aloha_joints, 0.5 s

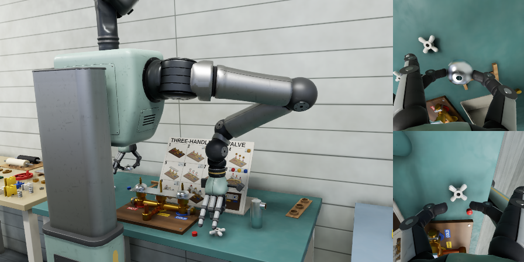R joints 77 64 -123 140 -65 -34 -24, 227 -272 65, -5 -1 -100, -100 -7 5, 39, tips 0 -29 129, 23 102 130, 0 27 130, -23 103 129. L joints 92 51 -117 96 -67 -2 -75, 507 339 102, -3 3 -100, 87 -49 -4, 44, tips 0 33 134, 23 -85 142, 0 -28 136, -23 -79 145. Torso joints 824. Base. Camera -732 -697 545, 88 45 -17, 45 -89 -4
[1.607, 0.888, -2.034, 1.672, -1.173, -0.027, -1.309, 0.35, 0.000, 0.033, 0.134, 0.023, -0.085, 0.142, 0.000, -0.028, 0.136, -0.023, -0.079, 0.145, 1.351, 1.111, -2.145, 2.450, -1.126, -0.601, -0.419, 0.31, 0.000, -0.029, 0.129, 0.023, 0.102, 0.130, 0.000, 0.027, 0.130, -0.023, 0.103, 0.129, 0.824, 0.000, 0.000, 0.000]

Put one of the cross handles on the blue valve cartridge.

[1.655, 0.754, -1.973, 1.941, -1.271, -0.035, -0.753, 0.23, 0.000, 0.018, 0.129, 0.023, -0.088, 0.140, 0.000, -0.005, 0.126, -0.023, -0.079, 0.144, 1.352, 1.112, -2.145, 2.451, -1.126, -0.601, -0.419, 0.31, 0.000, -0.029, 0.129, 0.023, 0.103, 0.129, 0.000, 0.027, 0.130, -0.023, 0.103, 0.129, 0.823, 0.000, 0.000, 0.000]
